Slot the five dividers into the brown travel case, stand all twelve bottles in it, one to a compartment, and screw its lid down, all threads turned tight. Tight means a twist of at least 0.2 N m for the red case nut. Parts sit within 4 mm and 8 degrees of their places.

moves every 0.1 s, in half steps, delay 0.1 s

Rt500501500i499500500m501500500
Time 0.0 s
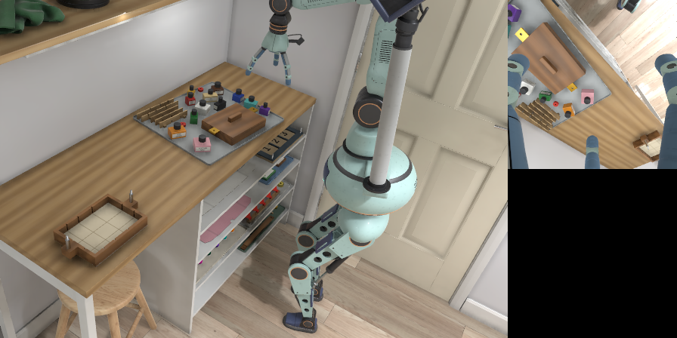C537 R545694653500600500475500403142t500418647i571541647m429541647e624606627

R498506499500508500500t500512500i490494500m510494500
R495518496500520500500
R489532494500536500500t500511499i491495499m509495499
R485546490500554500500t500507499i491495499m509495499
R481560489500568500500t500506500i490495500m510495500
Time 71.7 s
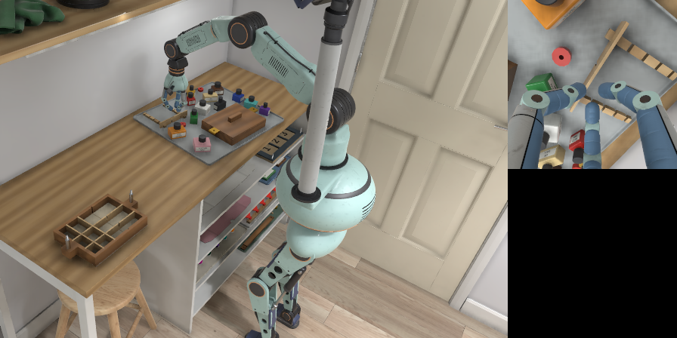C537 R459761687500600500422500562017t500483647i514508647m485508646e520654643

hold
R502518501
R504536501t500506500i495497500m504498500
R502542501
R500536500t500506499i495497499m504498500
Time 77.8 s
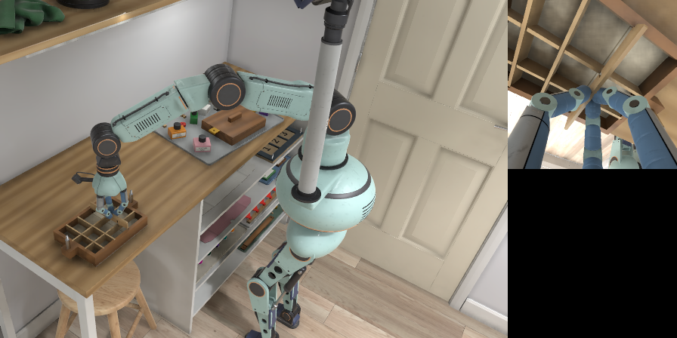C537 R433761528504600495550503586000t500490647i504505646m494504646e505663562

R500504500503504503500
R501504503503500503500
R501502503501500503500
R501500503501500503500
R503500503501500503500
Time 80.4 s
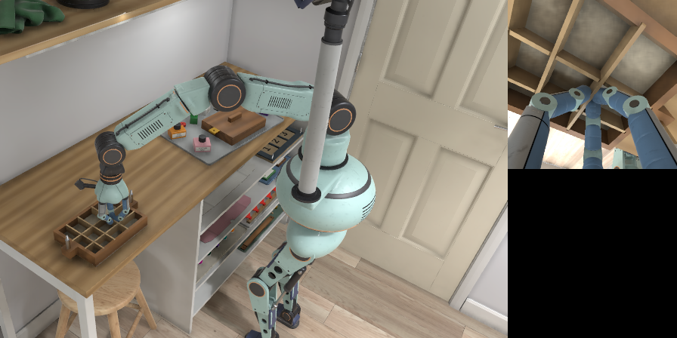C537 R434767528500600497552503586000t500490647i505505646m494505646e505664561

Rt500498500i501501500m499501500
Rt500496500i503501500m497501500
Rt500495500i507503500m496502500
Rt500495500i508502500m496501500
Rt500498500i510502501m495501501
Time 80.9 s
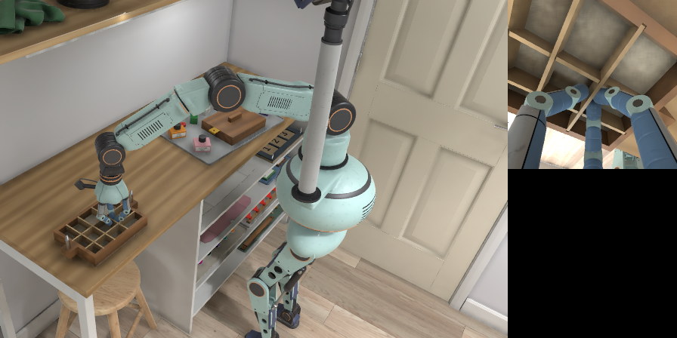C537 R434767528500600497552503585008t500485647i506507645m492507646e505664561

R499496502i511501502m494501501
R499476504i512501503m493501502
R501456509500502500500t500493500i518505503m487505501
R505434527500504500500i511505501m492504500
R510426548502508501500i504503500m495503500
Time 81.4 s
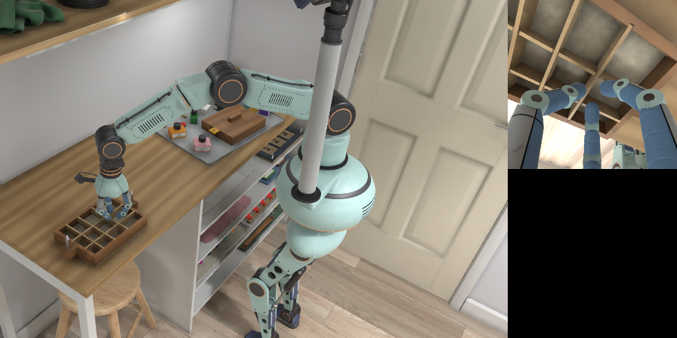C537 R434758531499600497553503585029t500479647i522511647m481510647e507657563

R515438574502512501500i498501500m499501500
R518460594502516501500
R520478612502518501500
R521490625502520501500
R523498626504520501500
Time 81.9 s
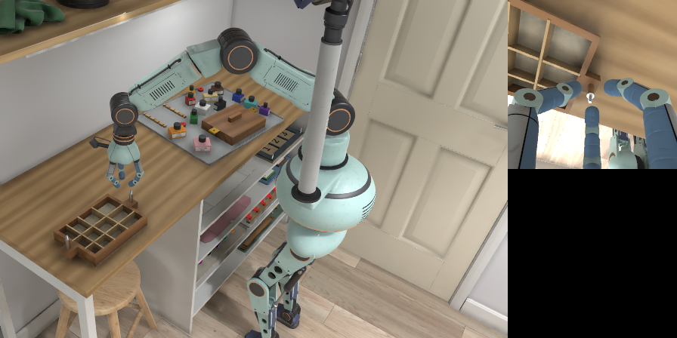C537 R439748558497600498566503575031t500477647i521512647m480511647e512639578

R525500627504520501500
R525500629504520501500
R525500629504522501500
R523500628503522503500
R525500629503520503500
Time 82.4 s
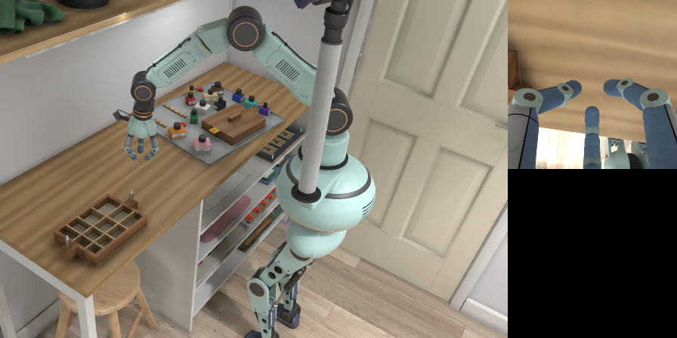C537 R446748597494600502580504559030t500477647i520512647m480511647e517631595

R525500629502520501500
R523500626502520501500
R525500629503520503500
R525500629503520503500
R525500627503522503500
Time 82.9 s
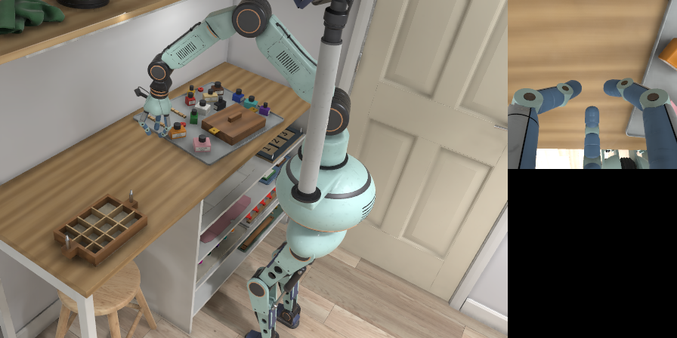C537 R452748630492600504589505544030t500477647i520512647m480511647e521629612

R525500627503522503500
R525500629503520503500
R523500628501520503500
R523500626501520503500
R525500629502522505500
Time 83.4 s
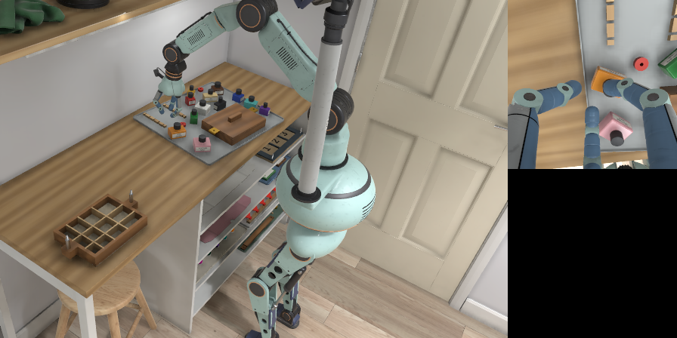C537 R458748665491599506596508526030t500477647i520512647m480511647e525633628

R526500629502522505500
R526498629502520505500
R525500627502520505500
R523500628502520505500
R523500628500520504500
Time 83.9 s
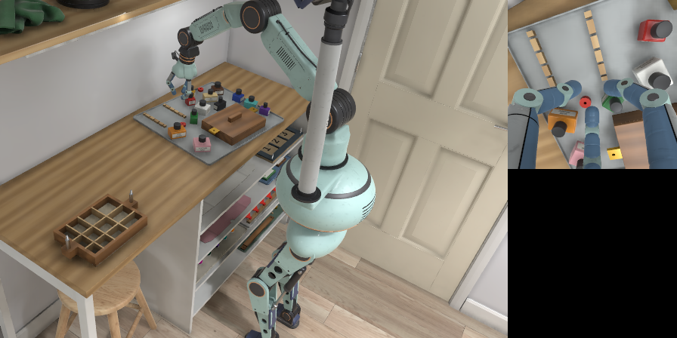C537 R465748700487599509599512506030t500477647i520512647m480511647e529642645

R525500627500520504500
R525500622502520505500
R522504613502520505500
R519514592501516503500
R513526569501510503500
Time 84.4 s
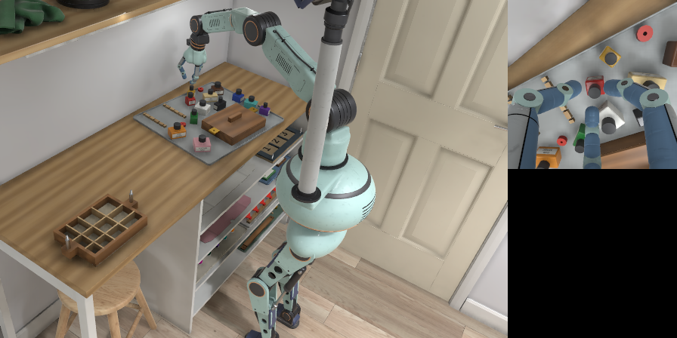C537 R471749732486598511598515488030t500477647i520512647m480511647e533662661

R506534536501506503500
R502534511
R499520502
hold
hold
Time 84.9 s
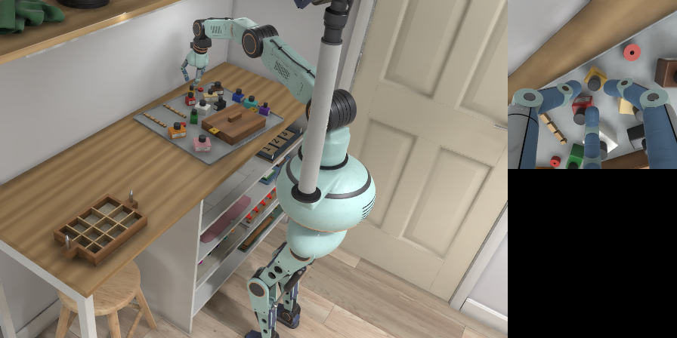C537 R471756737485598511598516486030t500477647i520512647m480511647e533671664

R497518503
R496536505t500507500i494497500m506497500
R499542504t500504499i497499499m503499499
R499534502t500509496i489494495m511494495
R500520500t500505500i495497500m505497500
